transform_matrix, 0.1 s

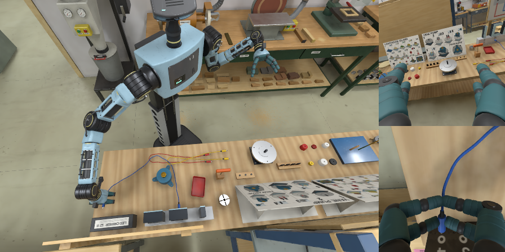R 190 -675 42, 1 -4 -100, 68 73 -2, 0, tips 19 -5 108, 19 6 108, -19 11 107, -19 -11 107. L 361 398 362, 75 -59 -31, -66 -72 -22, 112, tips 19 66 131, 19 -66 131, -19 -66 131, -19 66 131. Base. Camera 589 -459 1051, -35 37 -86, 71 70 1
right matrix: -0.732 0.681 0.012 0.190 0.680 0.732 -0.037 -0.675 -0.034 -0.019 -0.999 0.042; gripper: 0.000; thumb: 0.019 -0.005 0.108; index: 0.019 0.006 0.108; middle: -0.019 0.011 0.107; ring: -0.019 -0.011 0.107
left matrix: 0.095 -0.660 0.745 0.361 -0.372 -0.718 -0.588 0.398 0.924 -0.221 -0.313 0.362; gripper: 0.112; thumb: 0.019 0.066 0.131; index: 0.019 -0.066 0.131; middle: -0.019 -0.066 0.131; ring: -0.019 0.066 0.131
base: 0.000 0.000 0.000

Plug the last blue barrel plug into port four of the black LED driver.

right matrix: -0.759 0.651 -0.003 0.197 0.651 0.759 0.000 -0.689 0.002 -0.002 -1.000 0.033; thumb: 0.019 0.005 0.099; index: 0.019 -0.010 0.093; middle: -0.019 -0.005 0.095; ring: -0.019 0.005 0.095
left matrix: 0.095 -0.659 0.746 0.361 -0.371 -0.719 -0.588 0.398 0.924 -0.221 -0.313 0.362
